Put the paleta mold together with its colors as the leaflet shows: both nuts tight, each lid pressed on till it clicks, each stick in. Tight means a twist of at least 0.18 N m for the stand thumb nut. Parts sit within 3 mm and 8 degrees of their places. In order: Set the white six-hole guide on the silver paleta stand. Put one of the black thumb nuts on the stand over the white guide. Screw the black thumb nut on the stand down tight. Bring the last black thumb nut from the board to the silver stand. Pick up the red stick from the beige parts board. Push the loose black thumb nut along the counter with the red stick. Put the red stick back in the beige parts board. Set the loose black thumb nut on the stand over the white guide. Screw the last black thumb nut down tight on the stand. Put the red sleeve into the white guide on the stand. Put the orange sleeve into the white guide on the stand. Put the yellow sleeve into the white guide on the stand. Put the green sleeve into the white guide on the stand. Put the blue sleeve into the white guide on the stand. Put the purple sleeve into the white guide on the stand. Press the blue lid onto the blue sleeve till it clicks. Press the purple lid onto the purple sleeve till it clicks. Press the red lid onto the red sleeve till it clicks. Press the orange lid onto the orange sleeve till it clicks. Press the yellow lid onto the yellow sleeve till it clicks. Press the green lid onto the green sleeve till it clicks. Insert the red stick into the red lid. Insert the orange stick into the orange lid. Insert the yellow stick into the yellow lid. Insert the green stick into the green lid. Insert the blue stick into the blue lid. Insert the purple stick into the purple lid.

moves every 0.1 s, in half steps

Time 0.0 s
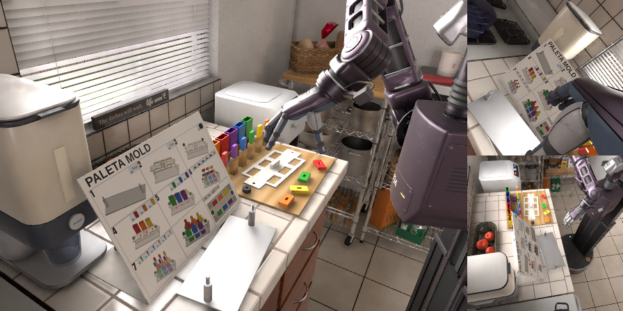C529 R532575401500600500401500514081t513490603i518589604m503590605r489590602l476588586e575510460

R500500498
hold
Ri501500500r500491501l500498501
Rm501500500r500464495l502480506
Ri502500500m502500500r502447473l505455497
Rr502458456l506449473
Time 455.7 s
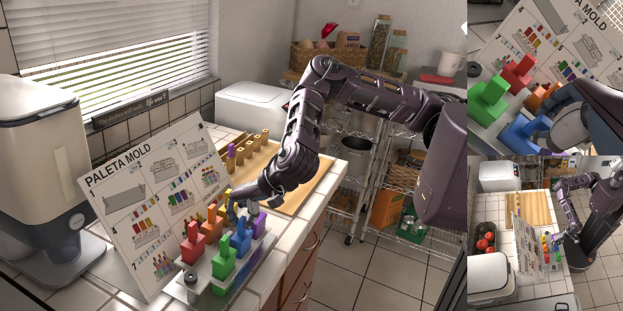C529 R509624404497600499412498547020t512523605i520555605m505556605r491536548l482535543e555557453

Rt501497500i500504500m500503500r500498505l500498504
Ri500501500r500499503l500499503
Rr500500502l500500502
Rr500500502l501500501
Rl501500501
Rr500500502l500500501
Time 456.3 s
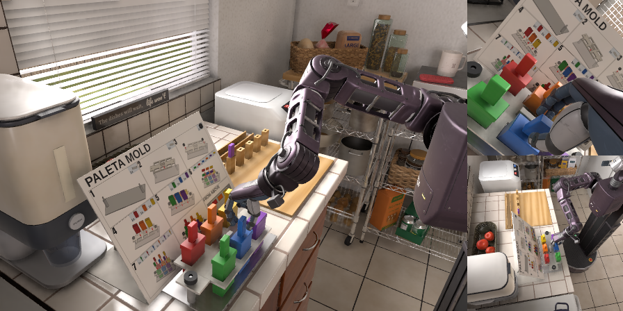C529 R509624404497600499412498547023t513522605i520557605m505557605r492534553l482533548e555557453

Rr500500502l500500501
R502494499l500500501
R502476499r500500502l500500501
R501454502t500498500i500501500m500502500l500500501
R500446525l500500501e517458523
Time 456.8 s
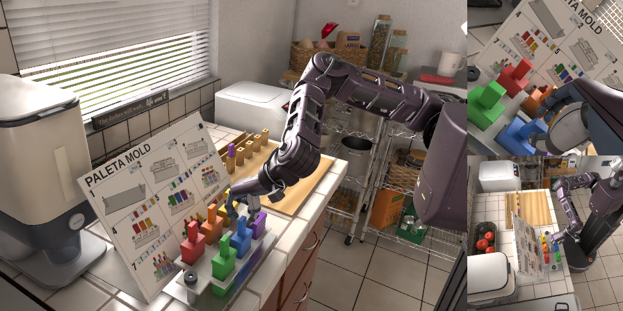C529 R509619404497600499412498547024t513521605i520558605m505557605r492533556l482533549e555554454

R499450553500502500500e528440536
R498466584l501500501e537434549
R495482604500502498500e540446562
R494496614500502498500e535474575
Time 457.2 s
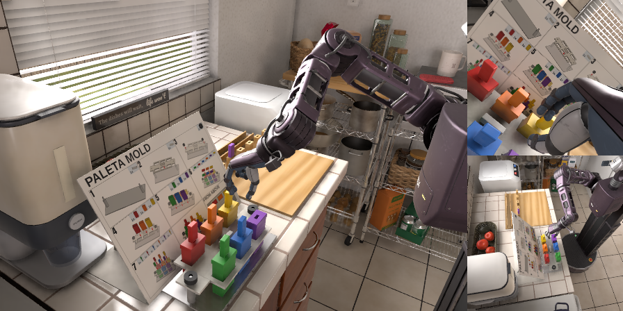C529 R509612420497600499412498548026t513520605i520558605m505559605r492533556l482533550e562542464

R494504616500502498500e533494582
R494508616500504498500
R494508614
R494508614
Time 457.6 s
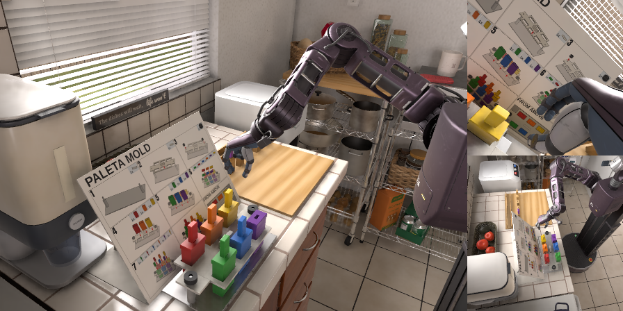C529 R507614444498600499413499550026t513520605i520558605m505559605r492533556l482533550e569543480

R494510616502502500500e540514570
R495508612502504500500e539524567
R493508612e540538570
R495510612500502498500e540540564
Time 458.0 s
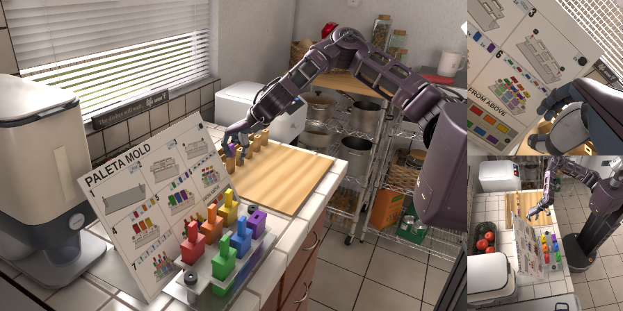C529 R506616468499600500414499551026t513520605i520558605m505559605r492533556l482533550e578548496

R494510614500502498500e541542558
R494508614e539538549
R495512612502504500500
R494520608502504500500
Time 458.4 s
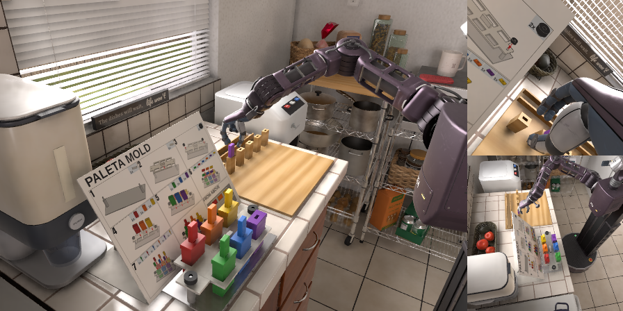C529 R504618492500600500415500553026t513520605i520558605m505559605r492533556l482533550e585556506

R495530604
R497544580500502500500
R499556547
R500554518
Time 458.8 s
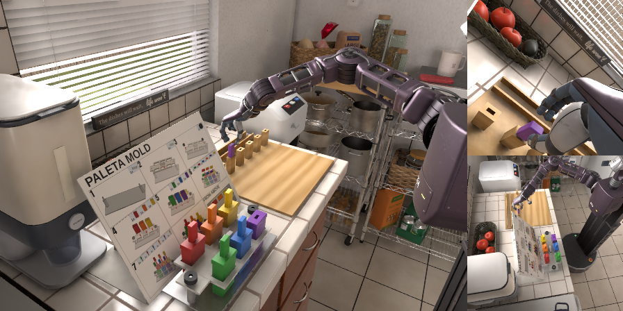C529 R504627509500600499416501554026t513520605i520558605m505559605r492533556l482533550e588563509

R500542502
R501522496
hold
hold
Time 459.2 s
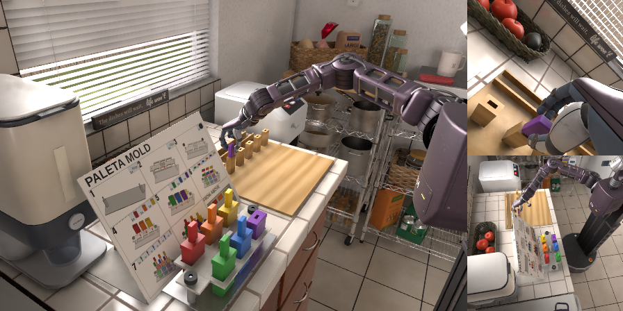C529 R503633510500600500416500554026t513520605i520558605m505559605r492533556l482533550e587567509

hold
hold
hold
R501496496
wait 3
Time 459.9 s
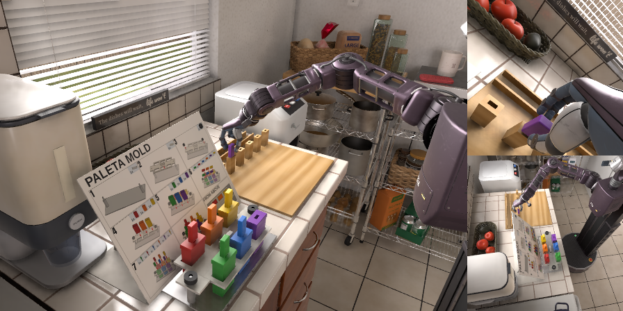C529 R503633510500600500416500554026t513520605i520558605m505559605r492533556l482533550e587566509

R501498496502494500500t500506500i500495500m500495500
R501498496502490500500
R502498499500492500500t500506500i500495500m500495500
Rt500505500i500495500m500495500
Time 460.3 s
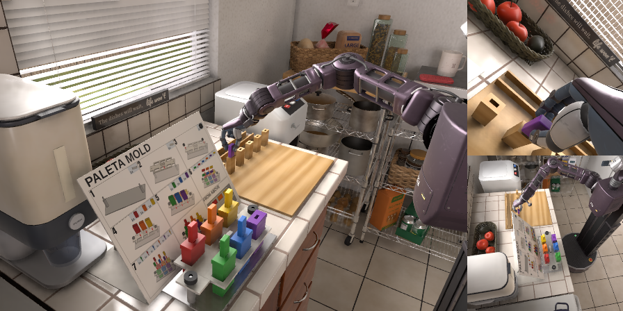C529 R503633510500600500413500550015t513526605i520553605m505554605r492533556l482533550e587567510

Rt500505500i500495500m500495500
R501494496t500505500i500495500m500495500
R501474496t500501500i500496500m500494500
R502448499t500505498i500498499m500498499r500500499
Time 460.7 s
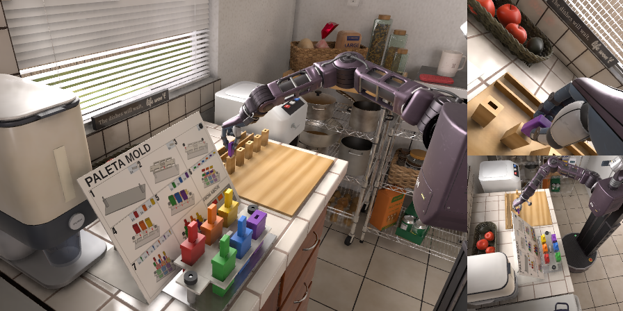C529 R503629510500600500413500550009t513527605i520549606m505549606r492533556l482533550e588566510

R502422499t501512496i499495498m500496497r500500498l500500498
R504410493t502519493i498494497m499495496r500500497
R505420470i498492497m499493496e508458494
R510442445m499492497r500500497l501500498
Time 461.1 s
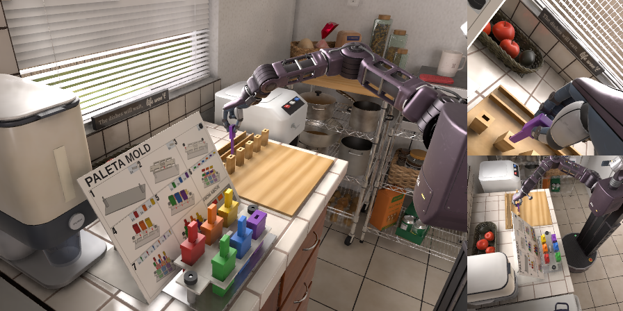C529 R504614506500600500413500550007t513530604i519550605m505549605r492533553l482533548e590559510

R515462415i499491497
R518474393r500500498l501500498
R521480384500498500500r500500498l500500498
R521482382e476468471
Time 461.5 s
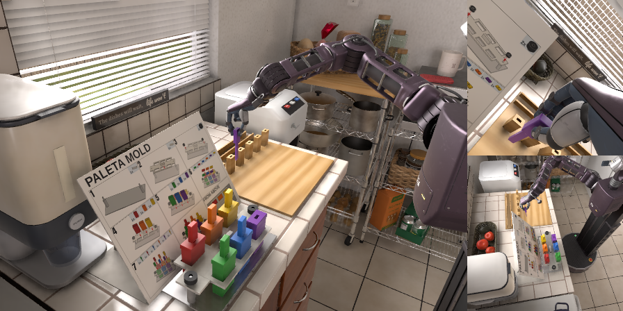C529 R508608485499600500413499549007t513530604i520549605m505549605r492533551l483533545e588553506

R521482382r500500498l500500498e472466464
R521482382e467468459
R521482382e465468452
R521482382498498500500e466452438
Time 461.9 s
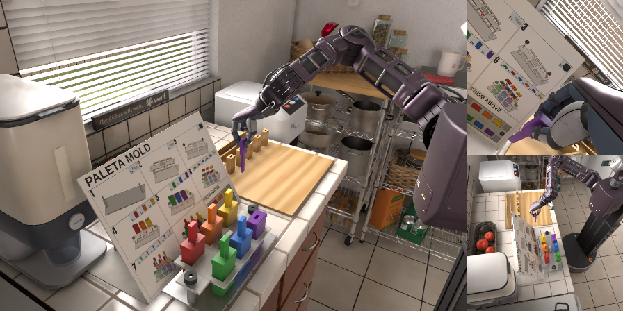C529 R512605462499600500413499549007t513530604i520549605m505549605r492533549l482533544e582546498

R522482380m500492496r500501499l500501499e468440422
R524482380e470440414
R523484382e473446409
R523488384e477452403
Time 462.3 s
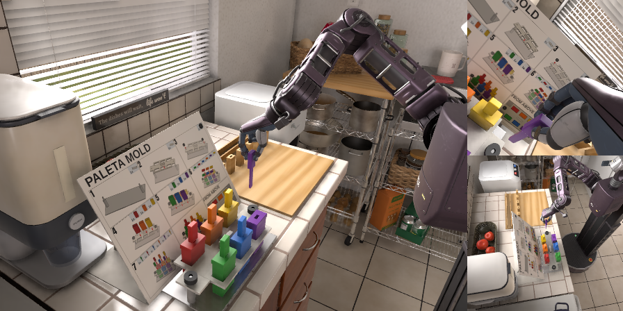C529 R516602438499600500413499548007t513530604i520549605m505549605r492534548l482534543e575534481

R519500389500498500500r500501499l500501500e475472409
R518512403e473492425
R513524431
R507528465
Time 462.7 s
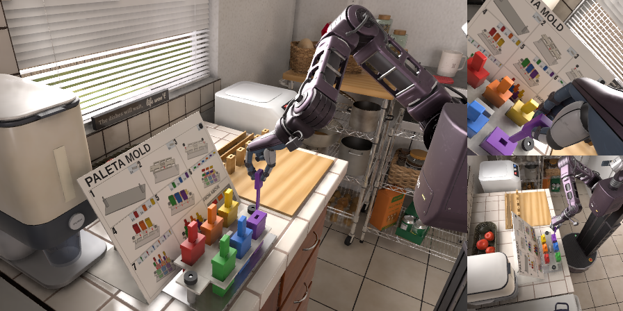C529 R519605421499600500412499548007t513530604i520549605m505549605r492535547l482535543e570531465

R503520486t501516494r499501499
hold
hold
hold
hold
